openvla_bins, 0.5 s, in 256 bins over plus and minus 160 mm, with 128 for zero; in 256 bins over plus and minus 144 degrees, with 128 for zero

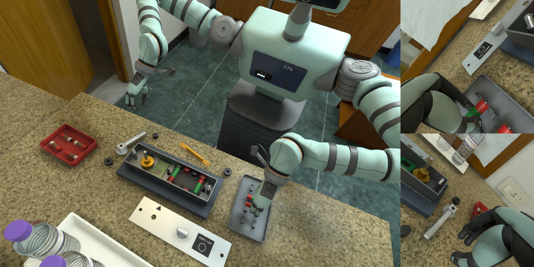R -212 -100 737, -8 61 79, -64 57 -51, 19, tips 13 24 104, 20 55 105, 6 55 105. L 155 213 614, -8 61 79, 43 -69 58, 3, tips 12 -28 104, 13 -50 105, 6 -37 58. Base. Camera 646, 8 -61 -79

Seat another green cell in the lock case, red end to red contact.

128 128 128 128 128 128 59 128 128 128 128 128 128 128 128 128 73 82 108 125 146 152 0 128 128 128 128 128 128 128 128 126 128 128 128
